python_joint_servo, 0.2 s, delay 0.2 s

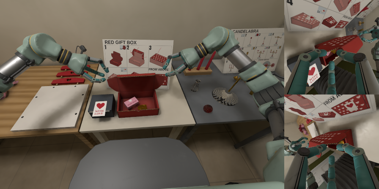R joints 69 44 -52 86 -100 96 -35, 557 -161 205, 4 74 -67, -72 -44 -53, 32, tips 0 -24 147, 21 12 147, -21 12 146. L joints 74 50 -62 93 -93 81 -53, 552 157 205, 13 -72 -68, 31 -62 72, 32, tips 0 24 147, 20 -12 146, -21 -12 146. Torso joints 290. Base. Camera 104 -5 562, 65 -4 -76, -6 -100 0
right.servo_j([1.210, 0.773, -0.904, 1.496, -1.739, 1.678, -0.606])
right.gripper.move(0.032)
right.move_thumb(0.000, -0.024, 0.147)
right.move_index(0.021, 0.012, 0.147)
right.move_middle(-0.021, 0.012, 0.146)
left.servo_j([1.295, 0.867, -1.090, 1.632, -1.618, 1.420, -0.931])
left.gripper.move(0.032)
left.move_thumb(0.000, 0.024, 0.147)
left.move_index(0.020, -0.012, 0.146)
left.move_middle(-0.021, -0.012, 0.146)
torso.move(0.290)
base.move(0.000, 0.000, 0.000)

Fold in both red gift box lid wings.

right.servo_j([1.267, 0.775, -0.981, 1.471, -1.792, 1.700, -0.907])
left.servo_j([1.362, 0.826, -1.164, 1.508, -1.647, 1.552, -0.843])
